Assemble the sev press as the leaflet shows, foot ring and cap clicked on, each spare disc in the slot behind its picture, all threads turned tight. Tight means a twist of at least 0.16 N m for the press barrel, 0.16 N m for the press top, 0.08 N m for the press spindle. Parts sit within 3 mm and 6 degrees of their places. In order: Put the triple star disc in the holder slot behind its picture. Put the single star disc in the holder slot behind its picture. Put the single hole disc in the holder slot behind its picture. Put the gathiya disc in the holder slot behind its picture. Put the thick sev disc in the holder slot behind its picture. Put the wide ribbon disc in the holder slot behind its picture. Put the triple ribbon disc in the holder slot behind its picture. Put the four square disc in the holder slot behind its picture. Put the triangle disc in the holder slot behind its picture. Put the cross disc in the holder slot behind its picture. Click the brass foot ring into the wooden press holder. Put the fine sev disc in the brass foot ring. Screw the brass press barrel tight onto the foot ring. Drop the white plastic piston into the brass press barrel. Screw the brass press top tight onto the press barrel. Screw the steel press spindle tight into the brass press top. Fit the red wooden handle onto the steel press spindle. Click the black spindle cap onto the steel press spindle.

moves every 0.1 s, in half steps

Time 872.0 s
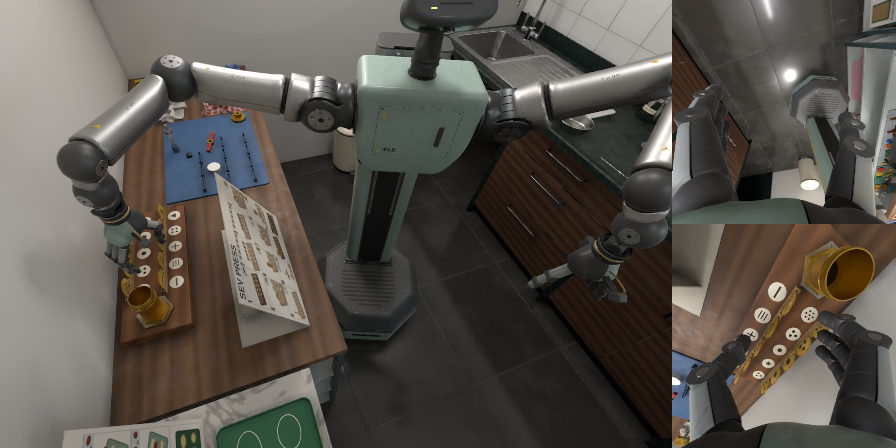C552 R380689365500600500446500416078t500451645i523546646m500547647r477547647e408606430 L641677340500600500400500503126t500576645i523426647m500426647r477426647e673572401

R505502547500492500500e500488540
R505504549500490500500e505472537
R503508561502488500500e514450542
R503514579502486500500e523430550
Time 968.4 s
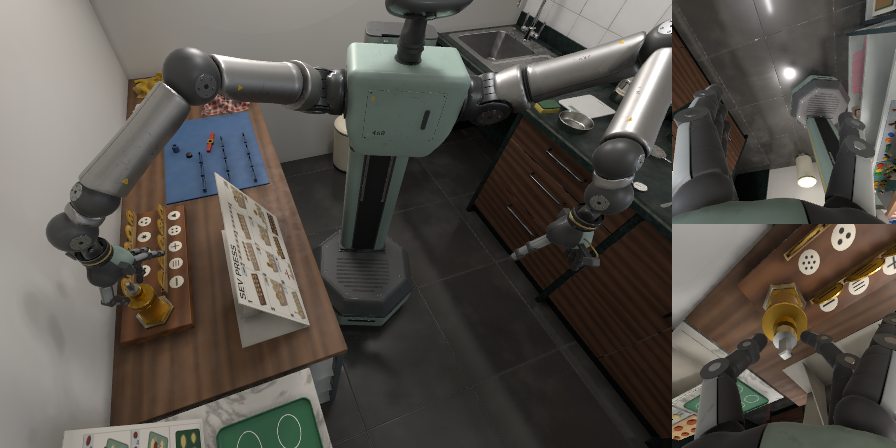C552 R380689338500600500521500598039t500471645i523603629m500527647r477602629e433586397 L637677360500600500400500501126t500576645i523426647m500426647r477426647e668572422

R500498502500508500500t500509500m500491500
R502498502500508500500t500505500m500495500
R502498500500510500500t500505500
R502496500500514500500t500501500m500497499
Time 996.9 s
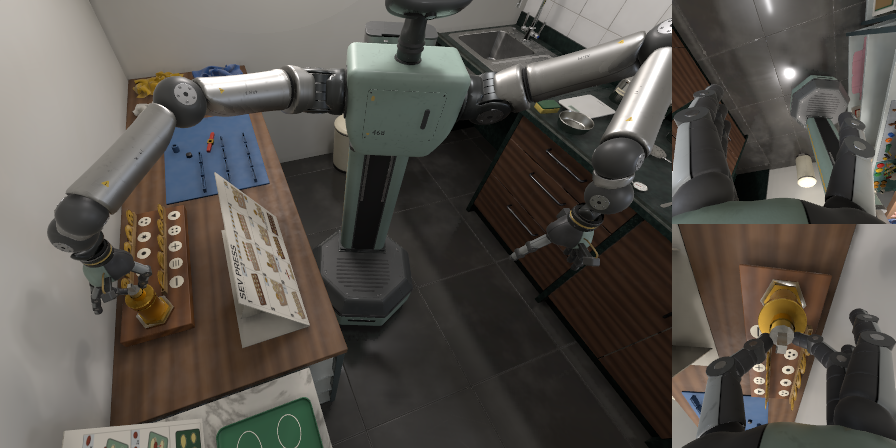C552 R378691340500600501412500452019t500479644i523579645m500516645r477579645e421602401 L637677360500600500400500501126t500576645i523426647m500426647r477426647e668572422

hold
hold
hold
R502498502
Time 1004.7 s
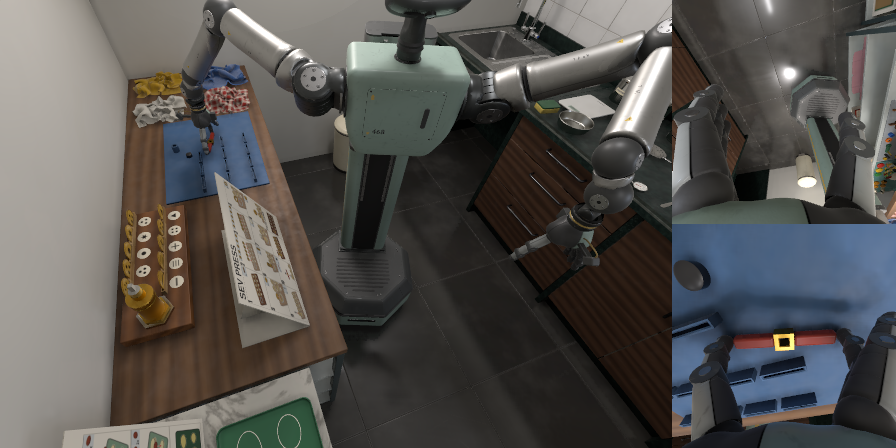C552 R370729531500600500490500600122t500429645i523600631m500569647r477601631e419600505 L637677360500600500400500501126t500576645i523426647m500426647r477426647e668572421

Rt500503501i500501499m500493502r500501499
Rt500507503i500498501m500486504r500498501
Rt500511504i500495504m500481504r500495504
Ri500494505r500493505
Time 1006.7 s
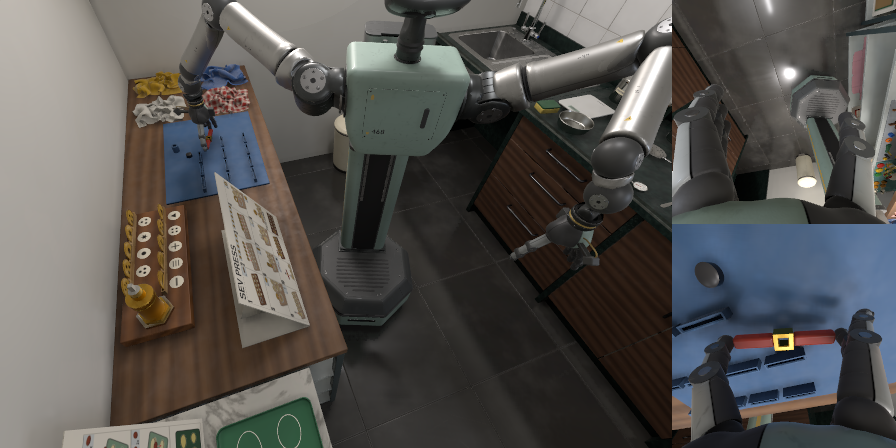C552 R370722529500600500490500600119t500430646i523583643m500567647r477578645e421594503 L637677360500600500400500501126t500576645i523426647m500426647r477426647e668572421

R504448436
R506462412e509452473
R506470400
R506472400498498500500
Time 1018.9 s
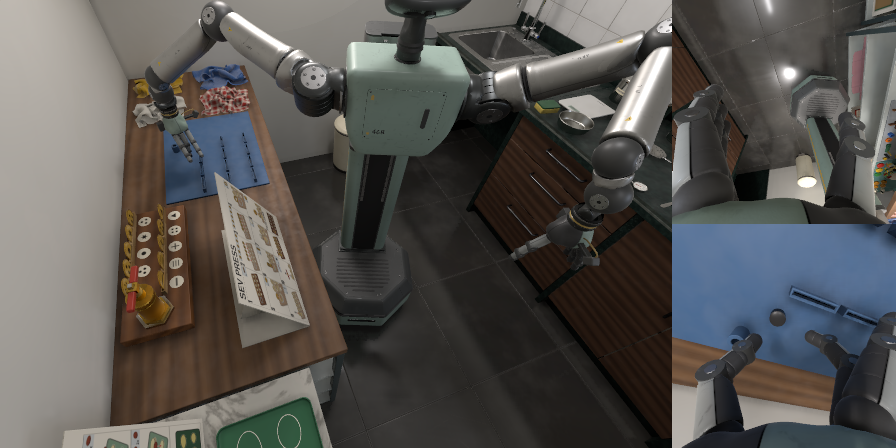C552 R354720508500600500568500427050t500465645i523601630m500532647r477602629e418604503 L637677360500600500400500501126t500576645i523426647m500426647r477426647e668572421

R499508516
hold
hold
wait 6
R502500500
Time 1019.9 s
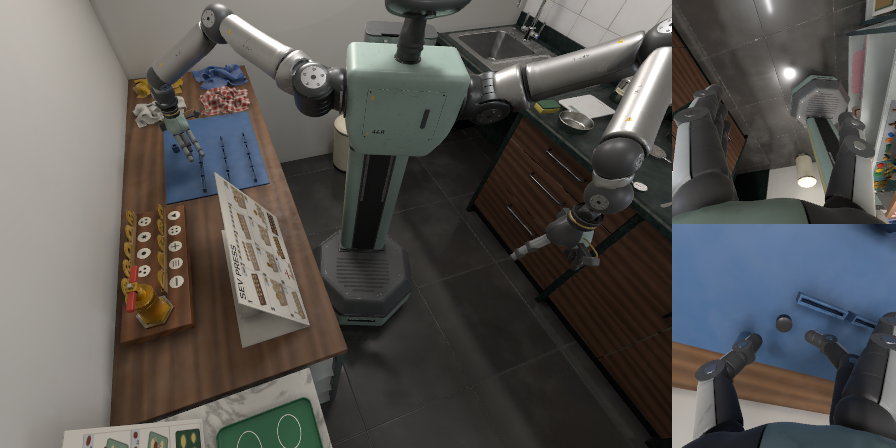C552 R354721510500600500569500427050t500465645i523601630m500532647r477602629e417605503 L637677360500600500400500501126t500576645i523426647m500426647r477426647e668572421

hold
R500500498
hold
hold
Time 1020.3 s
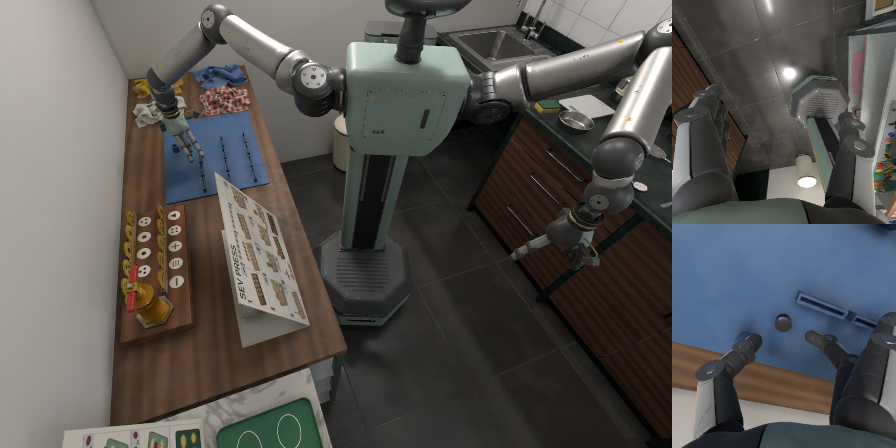C552 R354722509500600500569500427050t500465645i523601630m500532647r477602629e417605503 L637677360500600500400500501126t500576645i523426647m500426647r477426647e668572421

R505514505t500502500i500501499m500498500
R507528505t500505500m500494500
R505530505t500509500m500491500
R504524503t500511500m500489500
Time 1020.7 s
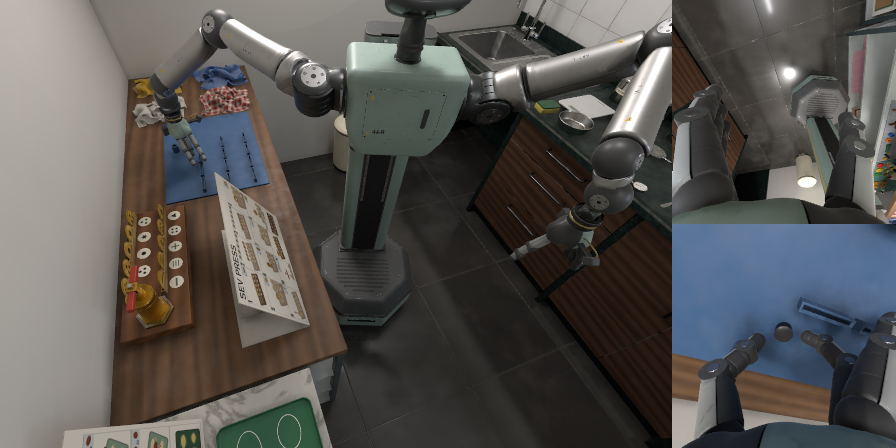C552 R355727510500600500569500427038t500470645i523601631m500526647r477602629e417608504 L637677360500600500400500501126t500576645i523426647m500426647r477426647e668572421

R504518501t500512500m500489500
R502512500t500512500m500494500
R502504502t500505500m500494500
Rt500503500m500499500
Rt500504498i500501499m500490496r500499501
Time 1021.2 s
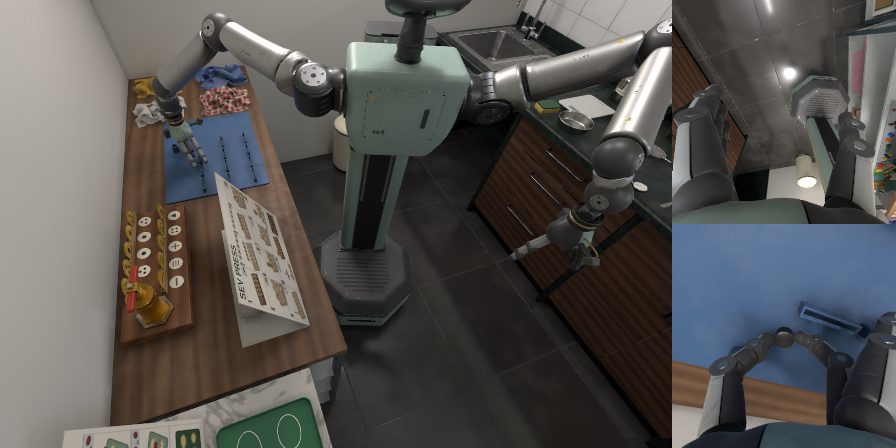C552 R355730510500600500569500427021t500480645i523601631m500519647r477602629e416610503 L637677360500600500400500501126t500576645i523426647m500426647r477426647e668572421

Rt500510496i500498502m500482493r500494505
Rt500515494i500495504m500477490
Ri500493506r500494505
Rt500515494i500493506r500494505
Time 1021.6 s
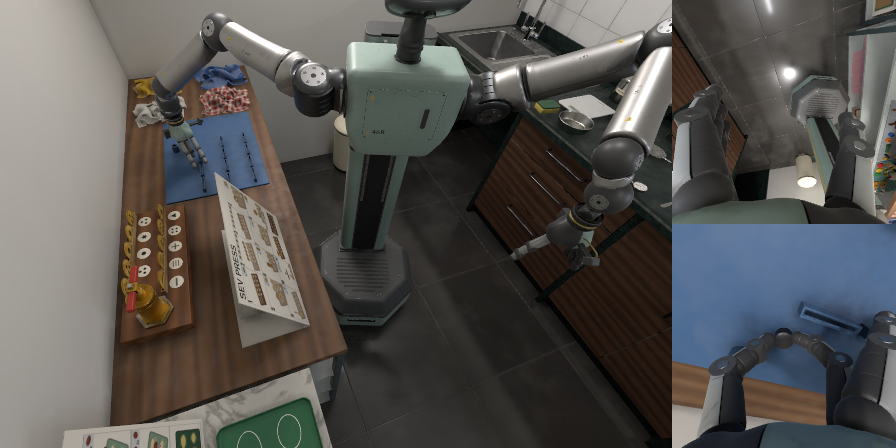C552 R355730510500600500569500427018t500481645i523596635m500516646r477597634e416610503 L637677360500600500400500501126t500576645i523426647m500426647r477426647e668572421

Ri500493505r500493505
Rr500493505
Rr500493504
Rr500493504
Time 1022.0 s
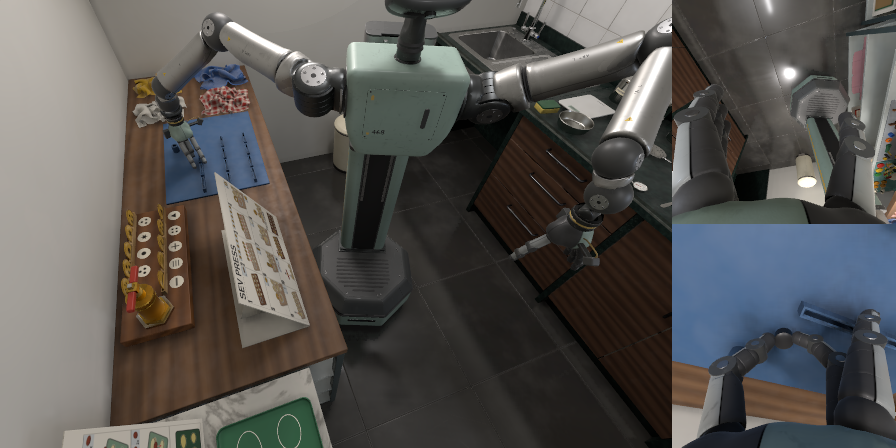C552 R355730510500600500569500427018t500481644i523587642m500516646r477589640e416610503 L637677360500600500400500501126t500576645i523426647m500426647r477426647e668572421

Rr500493504
R500494500r500493503
R500478500
R502460498r500496502
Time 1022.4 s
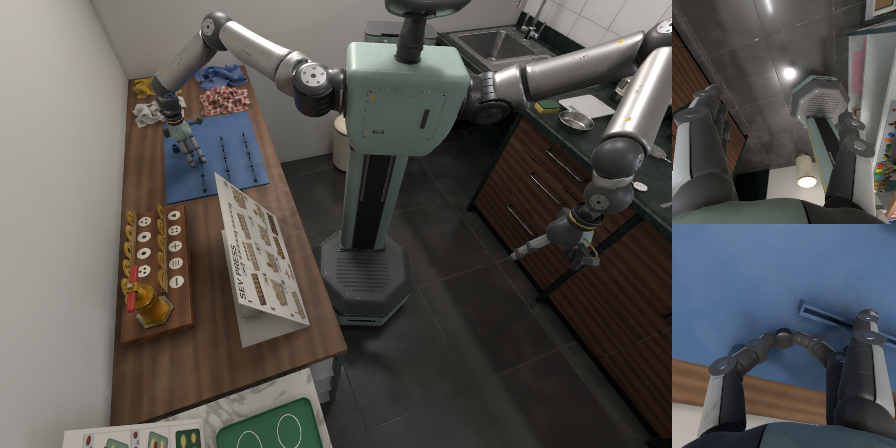C552 R354728510500600500569500427018t500481644i523586642m500516646r477580644e416609503 L637677360500600500400500501126t500576645i523426647m500426647r477426647e668572421

R507444483
R508438463
R511448435
R515458411
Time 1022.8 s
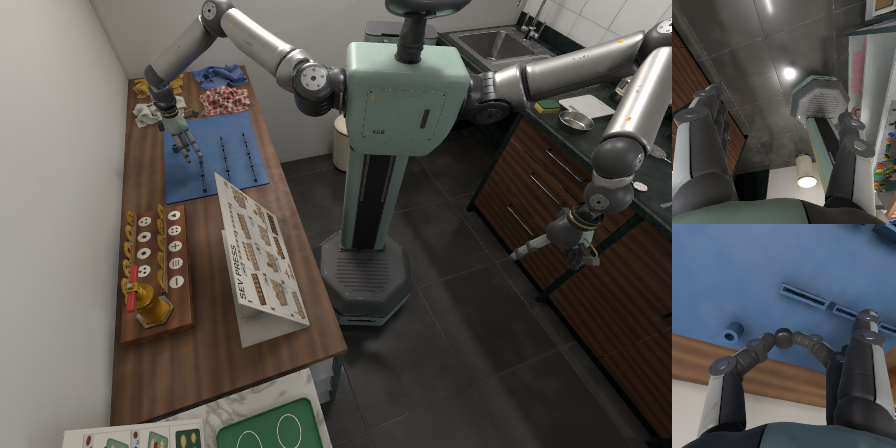C552 R355717504500600500568500427017t500481644i523586642m500516646r477579645e419599503 L637677360500600500400500501126t500576645i523426647m500426647r477426647e668572421

R517466399500492500500e502474488
R517468397500482500500
R516468401498478500500
R516468401498478500500
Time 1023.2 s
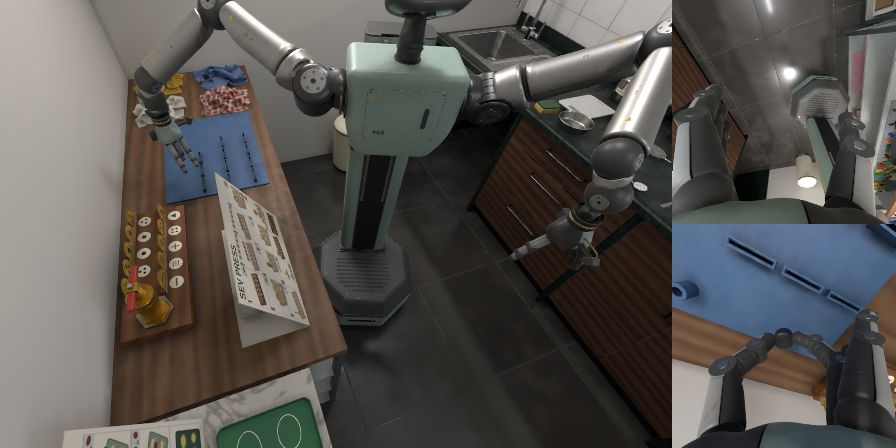C552 R359709479500600500576500435017t500481644i523586642m500516646r477579645e419593499 L637677360500600500400500501126t500576645i523426647m500426647r477426647e668572421

R517468399500478500500
R516468401500480498500
R515466399500478498500
R517468399500478500500e483496467
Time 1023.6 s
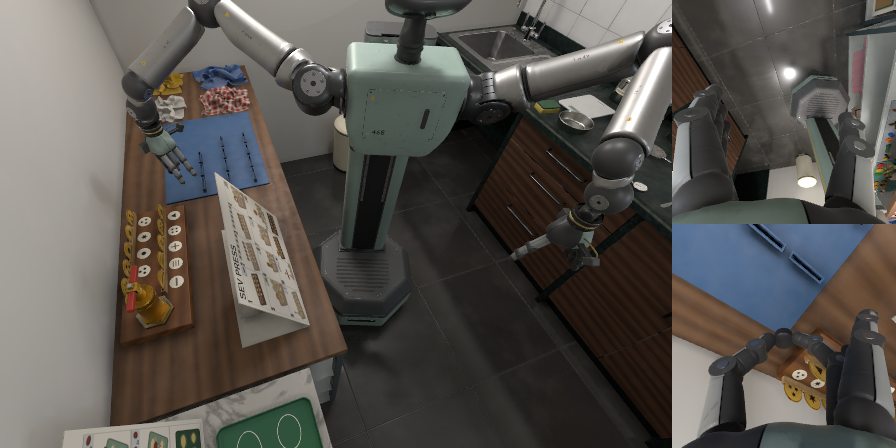C552 R362702456500600501586500448017t500481644i523586642m500516646r477579645e416589491 L637677360500600500400500501126t500576645i523426647m500426647r477426647e668572421

R518468402498478500500
R516468401498478500500
R516468403500480500500
R517468399500478500500
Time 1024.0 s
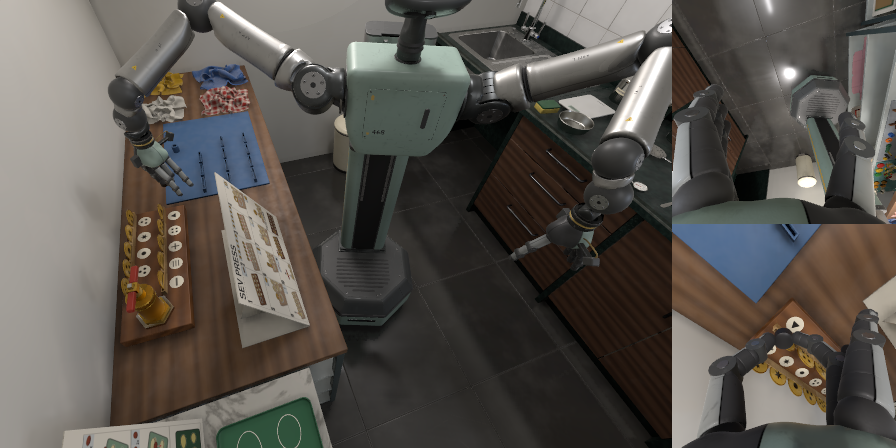C552 R365695434500600500593500463017t500481644i523586642m500516646r477579645e412589483 L637677360500600500400500501126t500576645i523426647m500426647r477426647e668572421

R517468399500478500500
R516468401500478500500
R517466399498478500500
R516468403498480500500e485504431
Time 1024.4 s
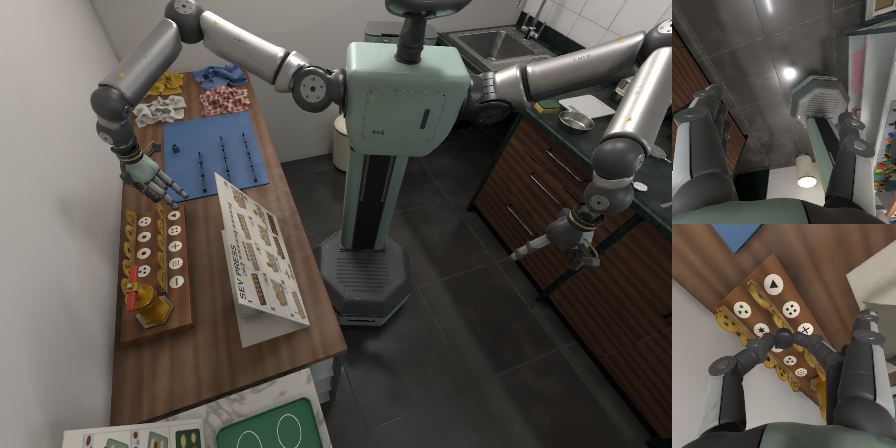C552 R369689411500600500598500479017t500481644i523586642m500516646r477579645e407591470 L637677360500600500400500501126t500576645i523426647m500426647r477426647e668572421

R516468401500478500500e486508423
R516468401500478500500e486518423
R515470407498480500500e492516426
R513474421500484500500
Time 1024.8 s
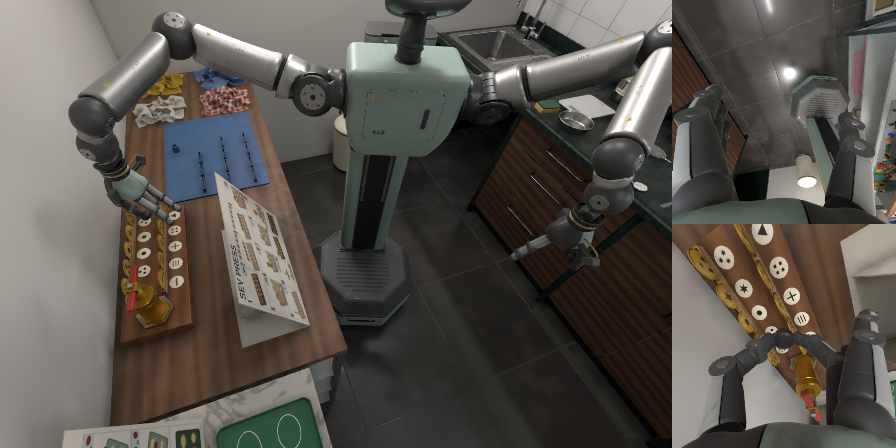C552 R371682390500600500600500495017t500481644i523586642m500516646r477579645e405594453 L637677360500600500400500501126t500576645i523426647m500426647r477426647e668572422

R514474425500484500500
R514474425498484500500e525460421
R515476419498482502500e539444413
R519480412498480502500e542460406
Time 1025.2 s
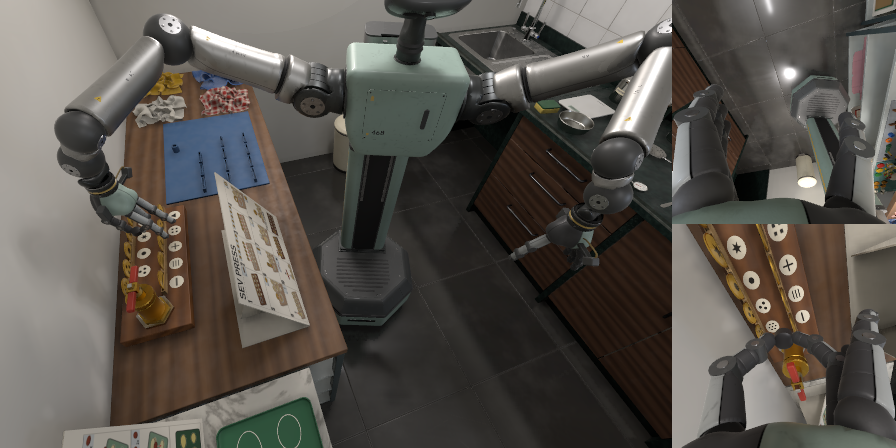C552 R374677373500600501600500507017t500481644i523586642m500516646r477579645e410587436 L637677360500600500400500501126t500576645i523426647m500426647r477426647e668572422

R518484402498480500500
R516490401498480500500
R516498405498480500500
R513502419498486500500
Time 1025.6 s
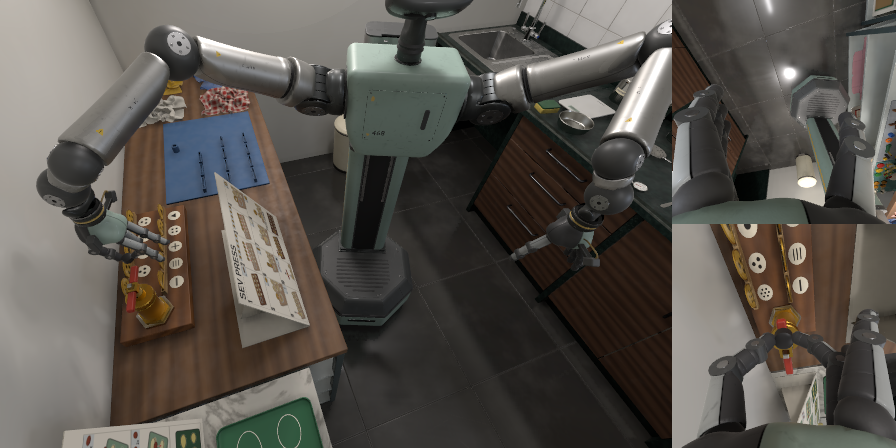C552 R377675351500600501597500523017t500481644i523586642m500516646r477579645e419585414 L637677360500600500400500501126t500576645i523426647m500426647r477426647e668572422

R511504433
R510508453
R507512471
R502510486
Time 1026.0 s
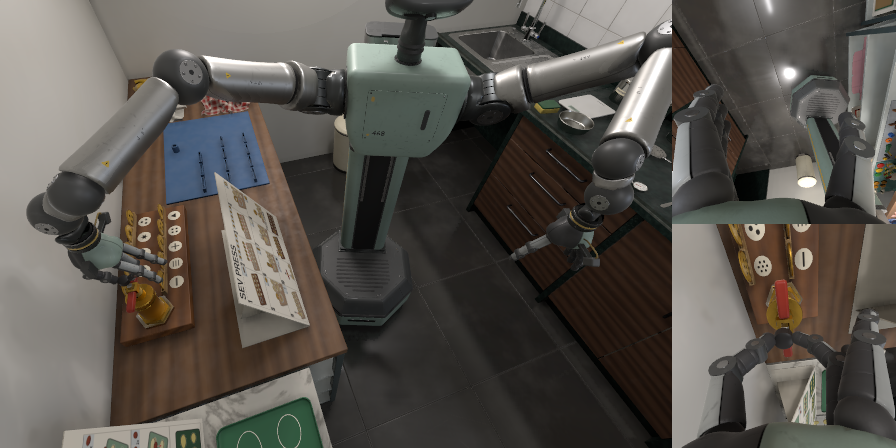C552 R379677339500600500597500525017t500481644i523586642m500516646r477579645e425590402 L637677360500600500400500501126t500576645i523426647m500426647r477426647e668572422

R501502496500500500500
R502498502
hold
hold
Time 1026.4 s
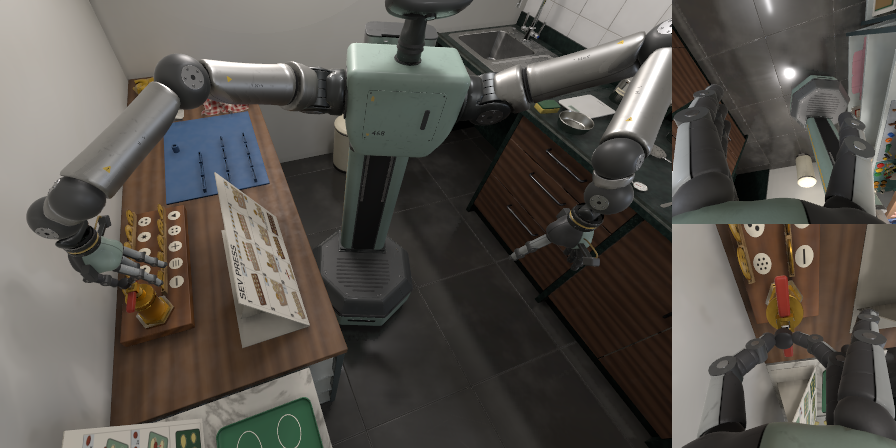C552 R379678338500600501597500525017t500481644i523586642m500516646r477579645e426591401 L637677360500600500400500501126t500576645i523426647m500426647r477426647e668572422

hold
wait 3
R501496504
hold
hold
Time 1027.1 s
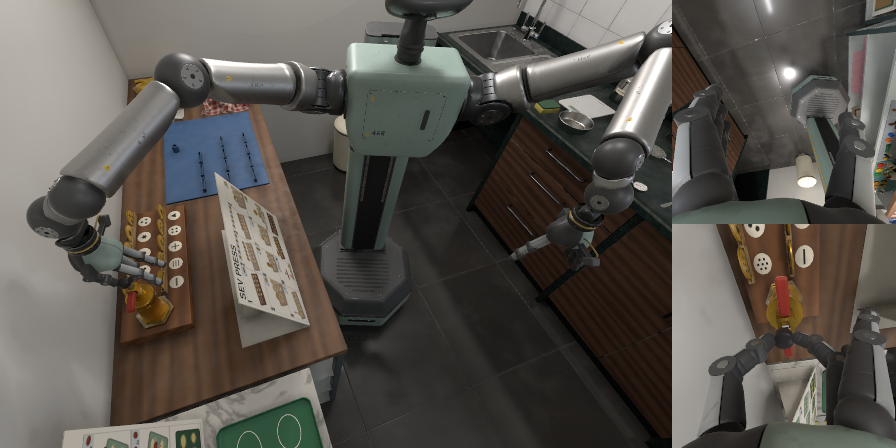C552 R379678338500600500597500525017t500481644i523587642m500516646r477579645e425590401 L637677360500600500400500501126t500576645i523426647m500426647r477426647e668572422

hold
R503500505502500498500
R505504507503500496500
R503510505
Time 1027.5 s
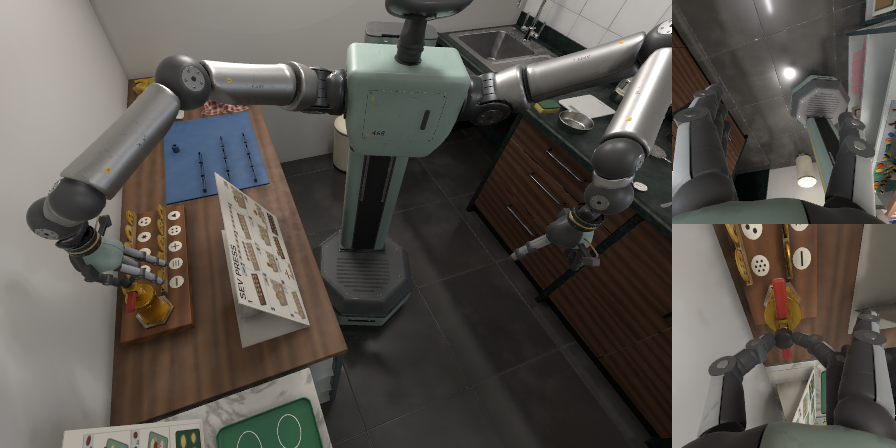C552 R380679339502600502597498525017t500481644i523587642m500516646r477579645e426591400 L637677360500600500400500501126t500576645i523426647m500426647r477426647e668572422

R501514504
R501512504
R502508502
R502508502
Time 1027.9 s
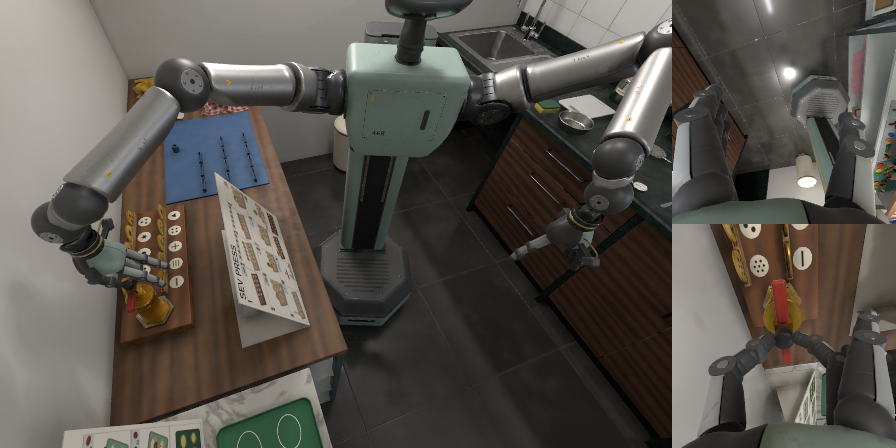C552 R379682339502600502597498525017t500481644i523587642m500516646r477579645e425592400 L637677360500600500400500501126t500576645i523426647m500426647r477426647e668572422

R502508502
R502508502
R502508502
R502508502
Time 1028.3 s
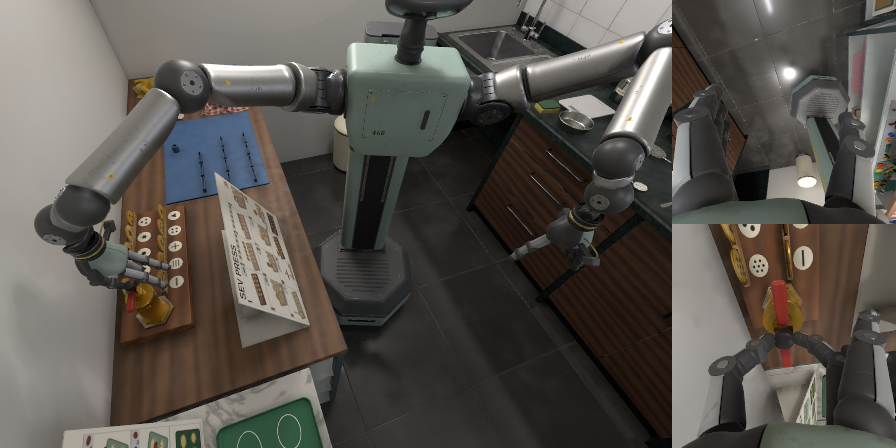C552 R380683339502600501597498525017t500482644i523587641m500516646r477579645e425593400 L637677360500600500400500501126t500576645i523426647m500426647r477426647e668572422

R502510502
R502512502
R502512502
hold
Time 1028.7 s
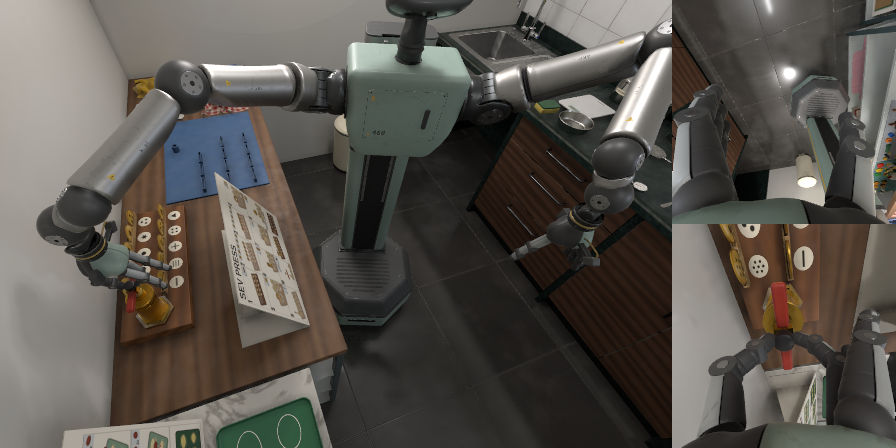C552 R379684339501600501597498525017t500482644i523587641m500516646r477579645e424594400 L638677360500600500400500501126t500576645i523426647m500426647r477426647e668572422

hold
R500500500
hold
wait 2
R500498502
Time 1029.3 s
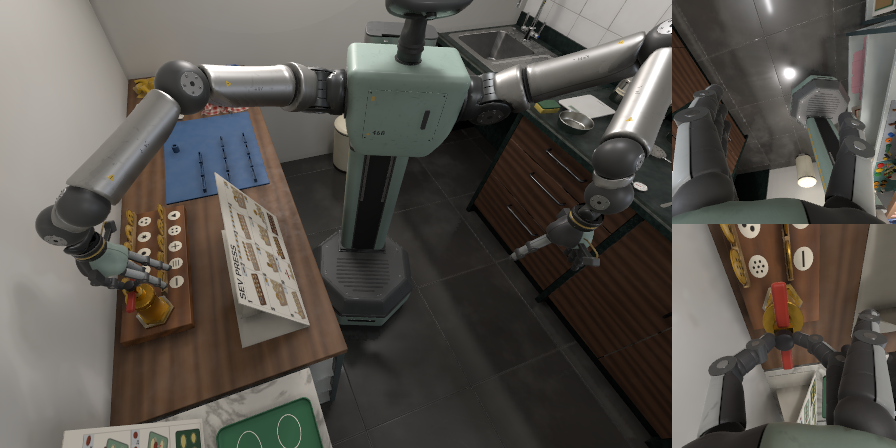C552 R379684339502600502597498525017t500482644i523587641m500516646r477579645e424594400 L637677360500600500400500501126t500576645i523426647m500426647r477426647e668572422

hold
hold
hold
R502498502
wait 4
R502504500t500507498i500501499m500487496
